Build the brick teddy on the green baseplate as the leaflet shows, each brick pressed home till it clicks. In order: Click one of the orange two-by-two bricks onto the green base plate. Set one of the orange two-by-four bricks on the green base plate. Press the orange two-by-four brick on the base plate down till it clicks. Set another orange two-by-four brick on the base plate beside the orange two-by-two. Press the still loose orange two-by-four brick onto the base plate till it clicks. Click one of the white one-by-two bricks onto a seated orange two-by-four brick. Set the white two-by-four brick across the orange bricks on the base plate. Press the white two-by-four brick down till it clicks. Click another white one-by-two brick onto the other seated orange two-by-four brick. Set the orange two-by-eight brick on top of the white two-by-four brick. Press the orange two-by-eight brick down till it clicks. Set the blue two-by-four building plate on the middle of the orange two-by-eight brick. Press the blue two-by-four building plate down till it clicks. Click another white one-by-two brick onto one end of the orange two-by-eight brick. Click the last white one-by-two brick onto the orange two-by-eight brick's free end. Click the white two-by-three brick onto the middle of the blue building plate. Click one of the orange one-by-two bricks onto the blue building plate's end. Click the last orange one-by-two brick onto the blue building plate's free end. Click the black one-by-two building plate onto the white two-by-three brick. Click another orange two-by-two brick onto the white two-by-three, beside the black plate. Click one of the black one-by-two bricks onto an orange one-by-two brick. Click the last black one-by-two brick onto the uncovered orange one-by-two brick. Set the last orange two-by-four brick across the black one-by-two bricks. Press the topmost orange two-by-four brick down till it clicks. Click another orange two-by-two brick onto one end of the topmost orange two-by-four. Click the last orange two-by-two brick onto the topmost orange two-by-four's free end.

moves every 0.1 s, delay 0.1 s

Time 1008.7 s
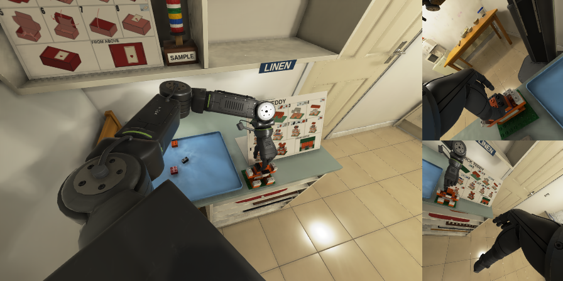C549 R595561243500600500534500594081t513490603i518589604m503590605r489590602l476588586e600537149 L546618325500600500472500596028t513489604i513433605m506463559r492467552l482467547e470560345 E543549

L452497513500469500500l501501503
L451500514500467500500
L450503513499464500500
L451505513499463500500m500500501
L451508512499462500500
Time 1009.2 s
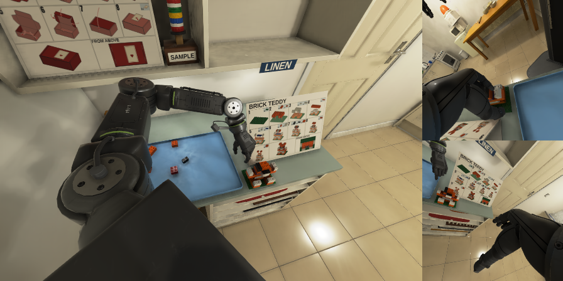C549 R595561243500600500534500594081t513490603i518589604m503590605r489590602l476588586e600537149 L528616330500600500434500575027t513488604i513434605m506463562r492466555l482468550e443557342 E543549

L451509512500461500500
L451511512500461500500
L452511513500460500500
L453512513500460500500
L453513512500461500500
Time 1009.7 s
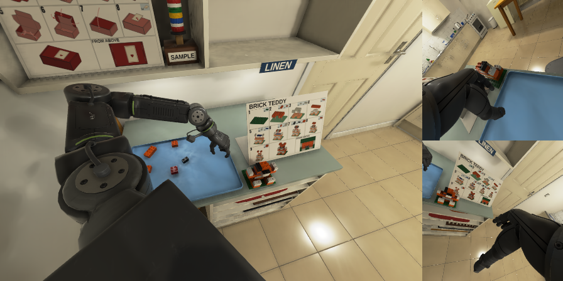C549 R595561243500600500534500594081t513490603i518589604m503590605r489590602l476588586e601537149 L507620336500600500404500527027t513488604i513434605m506463563r492466555l482468550e417555328 E543549

L453513512500462500500
Re500499500 L452513512500462500500e469493462
L452513512500463500500
L453513512500465500500
L454513512500467500500
